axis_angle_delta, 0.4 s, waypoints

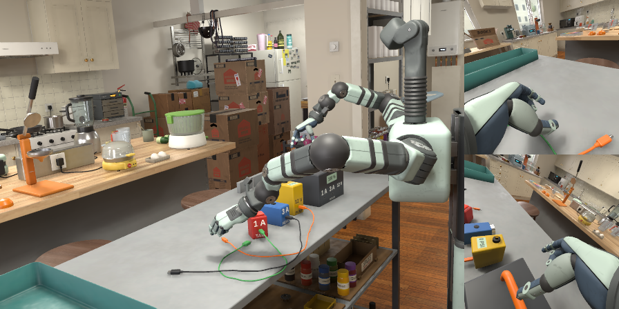R 456 -305 230, -3 36 -93, 100 8 -1, 54, tips 13 -6 104, 13 84 105, 5 37 62, -9 34 55. L 613 277 83, 49 -42 -77, -65 -76 0, 23, tips 12 -14 105, 12 -64 105, 6 -37 63, -8 -34 55. Base. Camera 135 1460 573, 33 -92 -20, -94 -32 -7

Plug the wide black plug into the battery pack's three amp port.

right position: 0.0 0.0 0.0; gripper: 5.4; thumb: 0.0 0.0 0.0; index: 0.0 0.0 0.0; middle: 0.0 0.0 0.0; ring: 0.0 0.0 0.0
left position: 1.8 5.3 -0.9; rotation: -0.01 0.01 1.00 24.3; thumb: 0.0 0.0 0.0; index: 0.0 0.0 0.0; middle: 0.0 0.0 -0.1; ring: 0.0 0.0 0.0
